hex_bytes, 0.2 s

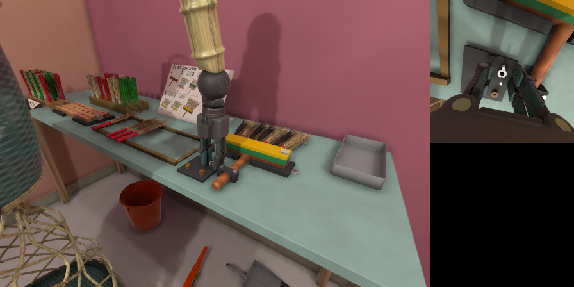R -2 325 533, 0 100 -1, 83 0 -55, 34. Base. Camera 355, 1 45 89, 100 -2 0

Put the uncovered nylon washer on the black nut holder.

8008017EE800800800B1D800800800
